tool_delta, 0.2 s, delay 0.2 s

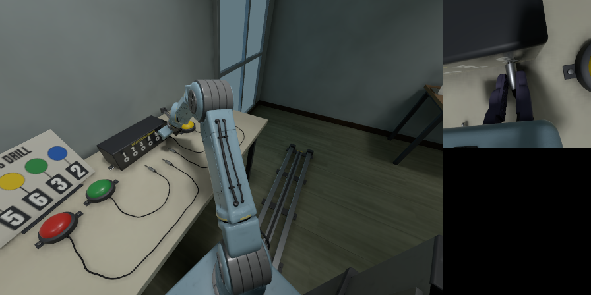R -274 508 696, -53 79 32, 52 0 86, 13. Base. Camera 557, 0 65 76, 100 0 0

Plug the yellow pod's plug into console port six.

R511500509500501500487 B500500500
